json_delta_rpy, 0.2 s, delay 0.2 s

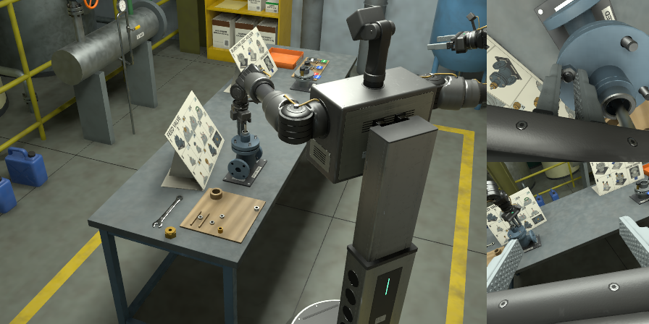R 334 -520 1393, 82 49 -29, 50 -87 -4, 110. L 683 161 976, 0 0 -100, -100 0 0, 16. Base. Camera -1101 979 2118, 76 -35 -55, -42 -91 0

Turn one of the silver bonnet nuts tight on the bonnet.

{"left": {"rotation": {"roll": 0.0, "pitch": 0.0, "yaw": 0.4}, "grip": 0.28}}
